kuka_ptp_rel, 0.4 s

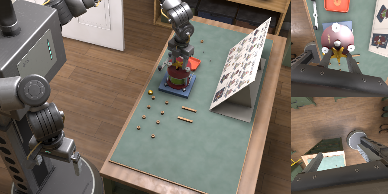R joints 158 38 -140 107 -78 46 -135, 440 -371 458, 0 0 -100, -99 -10 0, 110. L joints 112 45 -129 87 -67 16 -156, 556 429 183, 0 0 -100, 96 -29 0, 47. Torso joints 846. Base. Camera 868 -813 1418, -23 61 -76, 93 37 2

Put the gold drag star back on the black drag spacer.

R: PTP_REL {A1 0.07, A2 0.00, A3 0.06, A4 0.11, A5 -0.01, A6 0.02, A7 0.10}
L: PTP_REL {A1 0.33, A2 0.09, A3 -0.41, A4 0.44, A5 0.29, A6 -0.11, A7 -4.13}
L: GRIP(66.9)
